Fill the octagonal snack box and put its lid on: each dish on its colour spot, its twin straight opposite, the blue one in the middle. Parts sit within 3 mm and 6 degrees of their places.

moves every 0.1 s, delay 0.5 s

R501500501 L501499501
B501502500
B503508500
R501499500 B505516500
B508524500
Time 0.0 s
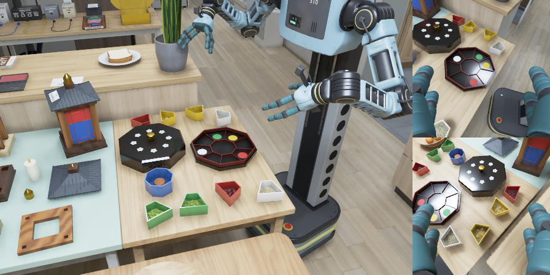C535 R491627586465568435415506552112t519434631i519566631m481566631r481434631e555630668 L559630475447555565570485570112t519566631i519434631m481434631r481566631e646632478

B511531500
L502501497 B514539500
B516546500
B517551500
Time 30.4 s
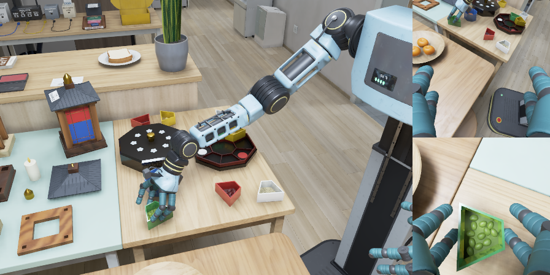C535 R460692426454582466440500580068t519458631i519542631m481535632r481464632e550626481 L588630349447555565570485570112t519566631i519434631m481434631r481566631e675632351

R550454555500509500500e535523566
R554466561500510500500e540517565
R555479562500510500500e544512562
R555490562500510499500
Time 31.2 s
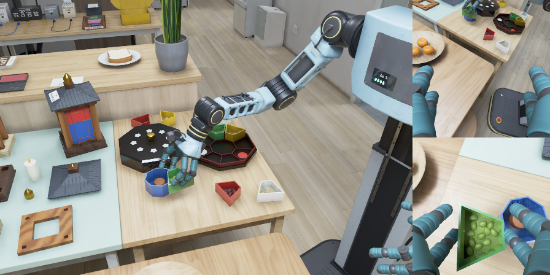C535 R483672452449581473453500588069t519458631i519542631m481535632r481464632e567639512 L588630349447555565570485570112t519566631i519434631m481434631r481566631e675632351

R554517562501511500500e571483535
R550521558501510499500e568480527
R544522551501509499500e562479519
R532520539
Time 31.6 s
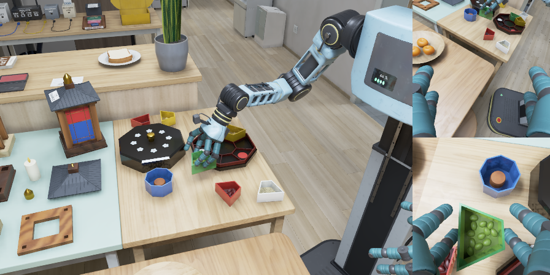C535 R498672469447582477461501592069t519458631i519542631m481535632r481464632e586640529 L588630349447555565570485570112t519566631i519434631m481434631r481566631e675632351

R521515526501504500500
R511509513
R505504506
R502501502500501500500
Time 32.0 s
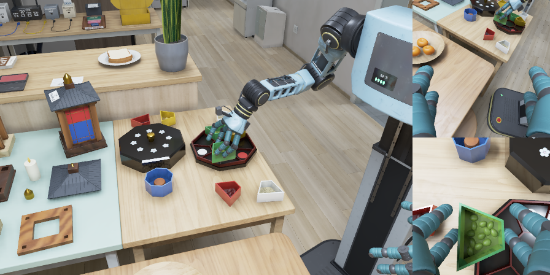C535 R515678487445582483472501596069t519458631i519542631m481535632r481464632e609634538 L588630349447555565570485570112t519566631i519434631m481434631r481566631e675632351

hold
R501500501
hold
R501501501
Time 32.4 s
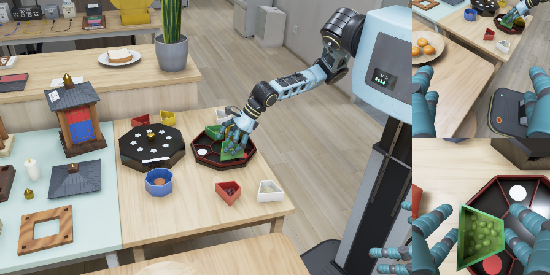C535 R520682493444582486475500597069t519458631i519542631m481535632r481464632e616631540 L588630349447555565570485570112t519566631i519434631m481434631r481566631e675632351

R501503500
R501508500
R501513500
R501516500
R501515500
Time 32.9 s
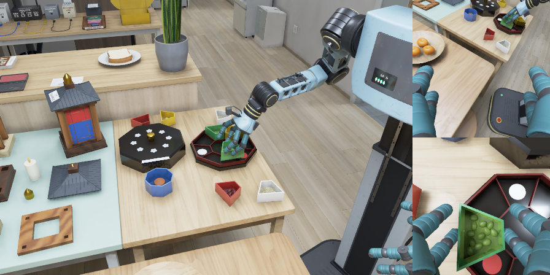C535 R520682494444582486476500597069t519458631i519542631m481535632r481464632e617631539 L588630349447555565570485570112t519566631i519434631m481434631r481566631e675632351

R501512501
R501509501
R501506501
hold
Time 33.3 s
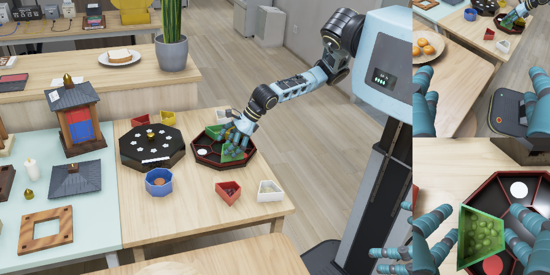C535 R520687493444582486476500597069t519458631i519542631m481535632r481464632e617632538 L588630349447555565570485570112t519566631i519434631m481434631r481566631e675632351

hold
hold
Rm500492499r500508499
R500498501m500501500r500501500
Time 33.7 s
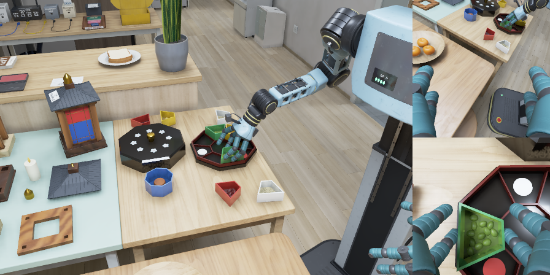C535 R520690494444582486476500597069t519458631i519542631m481535632r481464632e617633537 L588630349447555565570485570112t519566631i519434631m481434631r481566631e675632351

R500495501t500498500i500502500m500502500r500498500
R500490500t500495500i500505500m500504500r500496500
R501483498500498499500t500497500i500503500m500503500r500496500
R501478495501494498500t500499500e489491514
R501480488502484495500m500506500r500493500
R501486479503473492500m500506500
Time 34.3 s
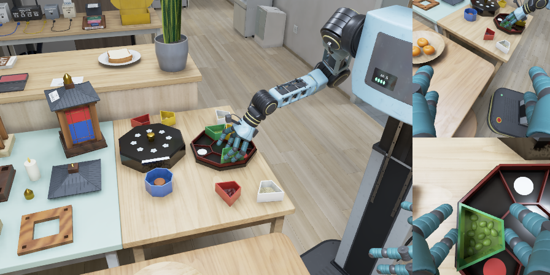C535 R520689494444582486476500597070t519457631i519543631m481537632r481463632e617633537 L588630349447555565570485570112t519566631i519434631m481434631r481566631e675632351

R501493470506463489500
R501497464508456488500r500498499
R502499461510452488500
R502498459511450489500
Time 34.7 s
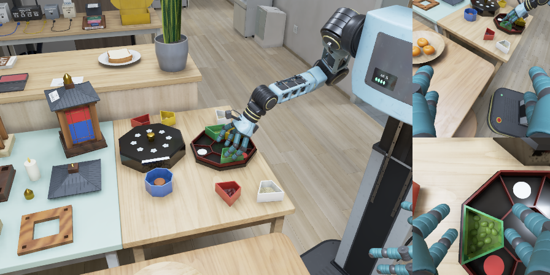C535 R520684492447583483470500595075t519454631i519545631m481540632r481459632e614631541 L588630349447555565570485570112t519566631i519434631m481434631r481566631e675632351

R502498460513450490500
R502498460514450492500
R502498460515450495500
R503498459516450497500
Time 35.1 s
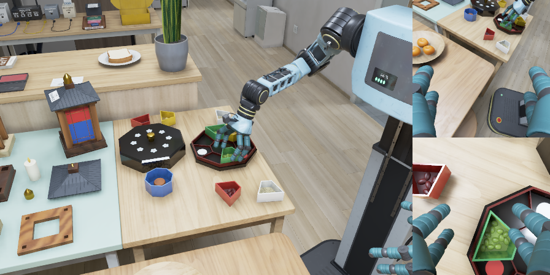C535 R521682481468590471432499573075t519455631i519545631m481545632r481455631e594625548 L588630349447555565570485570112t519566631i519434631m481434631r481566631e675632351

R503498458516450499500
R503498458515451501500
R503499461514454503500
R503500465512460504500
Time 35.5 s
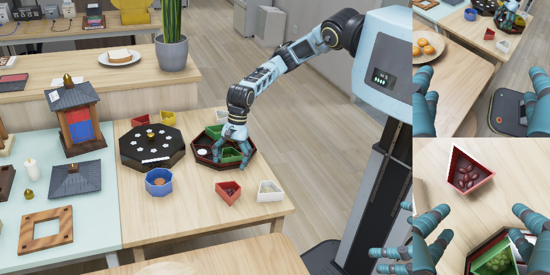C535 R522682467493597475404499526075t519455631i519545631m481545632r481454631e572623542 L587630349447555565570485570112t519566631i519434631m481434631r481566631e675632351

R503502475509471504500
R503504484505481503500
R502504493
hold
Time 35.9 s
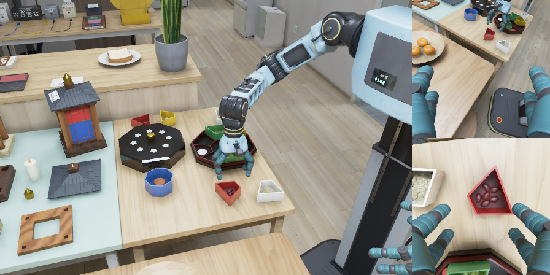C535 R522683454502600491404500472075t519455631i519545631m481545632r481454631e559627526 L587630349447555565570485570112t519566631i519434631m481434631r481566631e675632351

R501501500500499500500
hold
hold
R501506500t500503500i500497500m500498499r500503500
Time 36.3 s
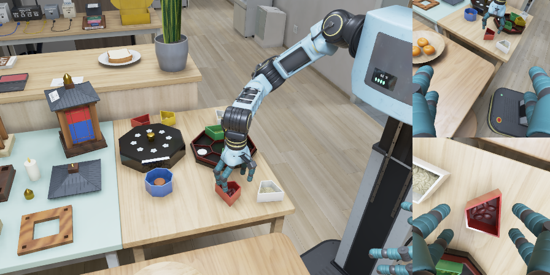C535 R523684447500600500416500447075t519455631i519545631m481545632r481454631e555628517 L588630349447555565570485570112t519566631i519434631m481434631r481566631e675632351

R501512500500501500500t500507500i500489500m500490500r500512500
R501521500t500502500i500497500m500498500r500503500
R501525500t500509499i500486499m500486499r500515499
R500524500t500498500i500503500m500503500r500496500
R501519500
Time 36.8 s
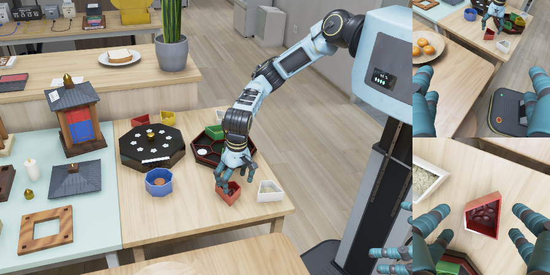C535 R523684447500600500416500446075t519455631i519545631m481545632r481454631e555629517 L588630349447555565570485570112t519566631i519434631m481434631r481566631e675632351

R501512501i500507500m500507500
Ri500504500
hold
Ri500501500
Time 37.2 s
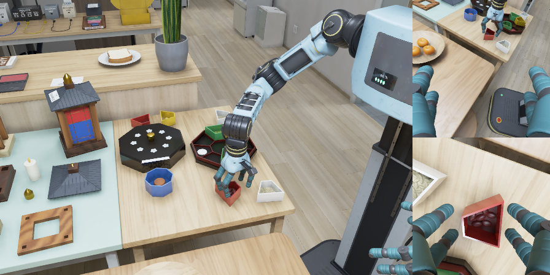C535 R523691447500600500415501447058t519462631i519536631m481537631r481464631e556630515 L588630349447555565570485570112t519566631i519434631m481434631r481566631e675632351

hold
hold
Rm500486500r500514500
hold
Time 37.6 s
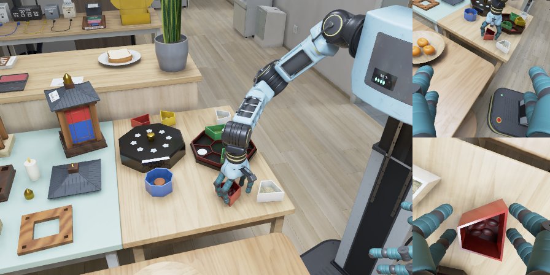C535 R523695447500600500415500447068t519457631i519542631m481542631r481458631e557631515 L588630349447555565570485570112t519566631i519434631m481434631r481566631e675632351

hold
Rm500487499r500511499
Rm500483498r500516499
hold
Rr500516498
hold
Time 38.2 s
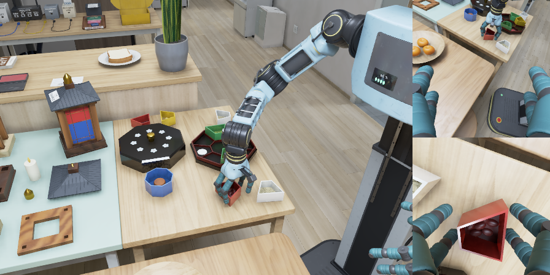C535 R523695447500600500415500447069t519457631i519543631m481535632r481464632e557631515 L588630349447555565570485570112t519566631i519434631m481434631r481566631e675632351

hold
R501497503500498500500
R502494506500495500500
R504488516500486500500
R506483526500476500500
R508477537500466500500
R510473543500459500500
R511471547500455500500
R511471549500453500500
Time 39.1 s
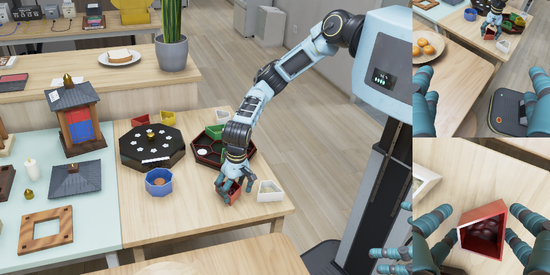C535 R523694448500600500417500444069t519457631i519543631m481535632r481464632e557630517 L588630349447555565570485570112t519566631i519434631m481434631r481566631e675632351

R511474550500453499500
R512478550501453499500
R511483549501453499500
R512489549501452499500
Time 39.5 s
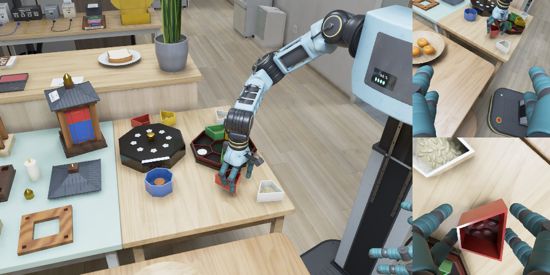C535 R526687459499600500443500418069t519457631i519543631m481535632r481464632e556621531 L588630349447555565570485570112t519566631i519434631m481434631r481566631e675632351

R512494549500452499500
R512497550500453500500
R511498549500453500500
R511498549501454500500
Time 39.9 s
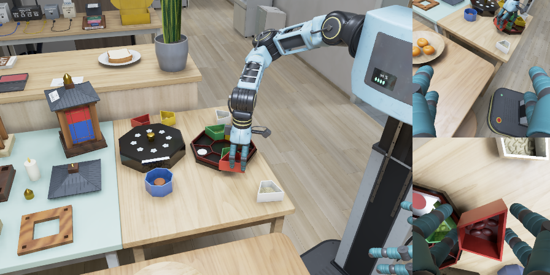C535 R529679475499600500491499400069t519457631i519543631m481535632r481464632e558602545 L588630349447555565570485570112t519566631i519434631m481434631r481566631e675632351

R510501545501457500500
R509505540501462500500
R507509529500472500500
R505510519500482500500
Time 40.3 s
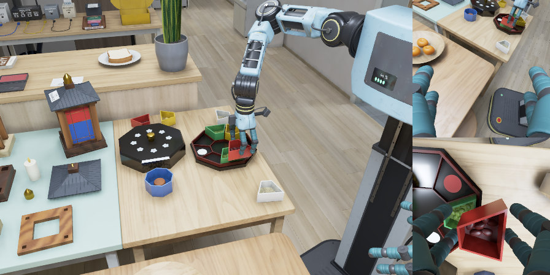C535 R534677492500600499549499413069t519457631i519543631m481535632r481464632e559579551 L587630349447555565570485570112t519566631i519434631m481434631r481566631e675632351

hold
R502504504
hold
hold
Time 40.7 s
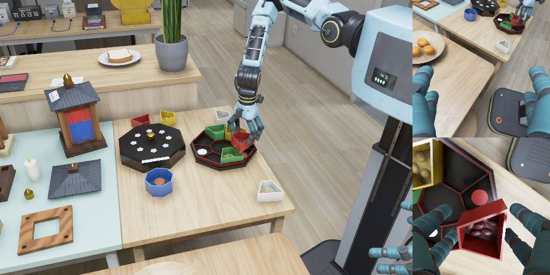C535 R537678505500600500582500442069t519457631i519543631m481535632r481464632e561566550 L588630349447555565570485570112t519566631i519434631m481434631r481566631e675632351

hold
hold
hold
hold
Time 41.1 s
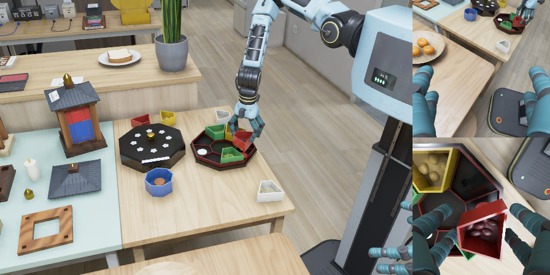C535 R537680508500600500586500449069t519457631i519543631m481535632r481464632e561566550 L587630349447555565570485570112t519566631i519434631m481434631r481566631e675632351

R501499499
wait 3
R501501500500499500500
R502505499
R502513499500499501500
R502520500
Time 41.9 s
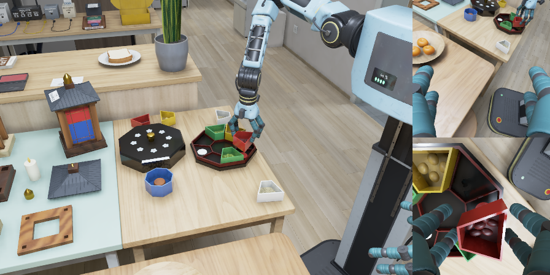C535 R537681507500600500586500448069t519457631i519543631m481535632r481464632e560566550 L587630349447555565570485570112t519566631i519434631m481434631r481566631e675632351

R502523500
R501521501
R501517500
R501513500
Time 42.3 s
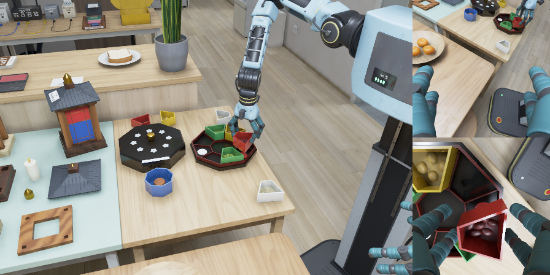C535 R537683507500600500586500449069t519457631i519543631m481535632r481464632e560568550 L588630349447555565570485570112t519566631i519434631m481434631r481566631e675632351

R501510500
R501507500
hold
hold
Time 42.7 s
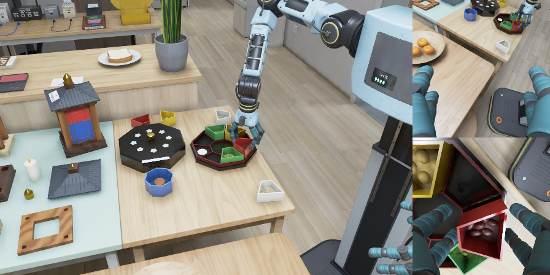C535 R537689507499600500586500449069t519457631i519543631m481535632r481464632e560575551 L587630349447555565570485570112t519566631i519434631m481434631r481566631e675632351

hold
hold
Rm500492499r500508499
R501497500m500501500r500500501
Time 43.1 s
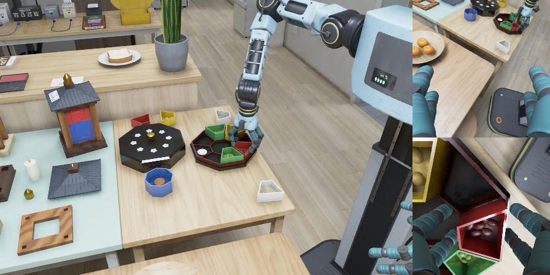C535 R537692507499600500586500449069t519457631i519543631m481535632r481464632e560578551 L587630349447555565570485570112t519566631i519434631m481434631r481566631e675632351

R501494500t500498500i500502500m500502500r500498500
R501488500500499500500t500495500i500505500m500504500r500496500
R501477498501497499500t500498500i500502500
R502468494502493499500i500501500m500503500
R504468485504484498500m500507500r500493500
R506475475506473498500m500506499r500494499
R508485466509463497500
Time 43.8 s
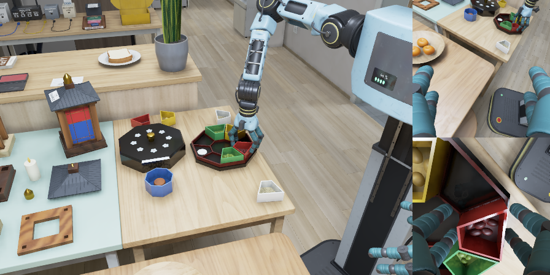C535 R537691507499600500586501449071t519456631i519543631m481537632r481462633e560577551 L587630349447555565570485570112t519566631i519434631m481434631r481566631e675632351

R509493461511456498500
R510497457512452499500
R510499456513451501500e502589484
R511499455513451503500
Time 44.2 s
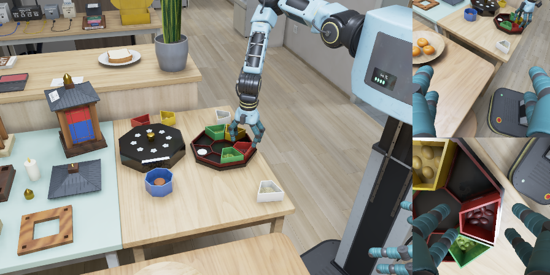C535 R538682504500600503591501459074t519455631i519545631m481542632r481458632e560572550 L588630349447555565570485570112t519566631i519434631m481434631r481566631e675632351

R511499455512450505500
R511499455512450507500
R511500455511450508500
R512500456509450510500
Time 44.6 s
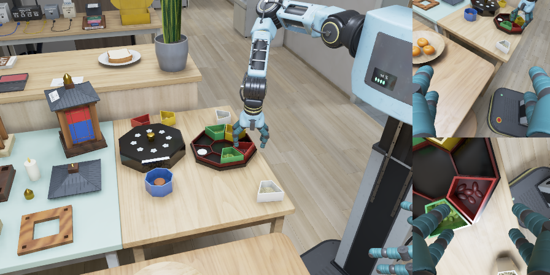C535 R540680492499599514600500506074t519455631i519545631m481545631r481454631e560595549 L587630349447555565570485570112t519566631i519434631m481434631r481566631e675632351

R512500456508450511500
R512500457506450512500
R512500458504451512500
R511501462503455511500
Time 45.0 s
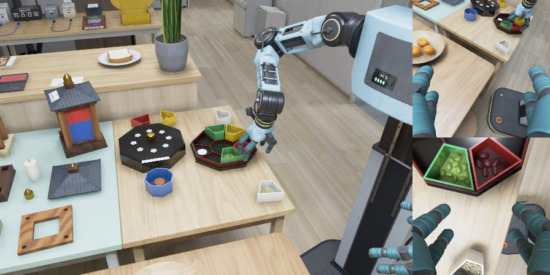C535 R543680478483596523581500558074t519455631i519545631m481545631r481454631e559615538 L588630349447555565570485570112t519566631i519434631m481434631r481566631e675632351

R509502467501460510500
R507504477500471507500
R504505486499481505500
R503505494
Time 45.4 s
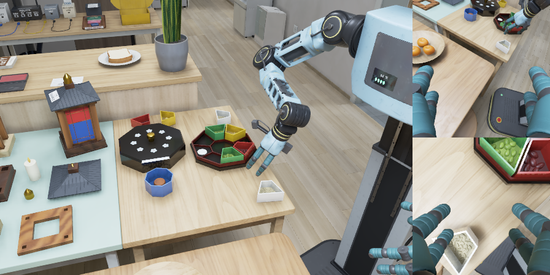C535 R546680463461591516538500593074t519455631i519545631m481545631r481454631e557623529 L588630349447555565570485570112t519566631i519434631m481434631r481566631e675632351

R501503498500496501500
hold
hold
hold
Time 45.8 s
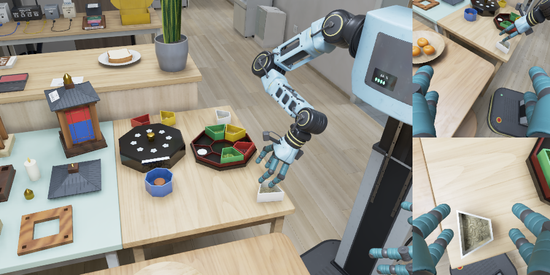C535 R548681452448585497495500600074t519455631i519545631m481545631r481454631e556624526 L588630349447555565570485570112t519566631i519434631m481434631r481566631e675632351

hold
hold
hold
R500500502
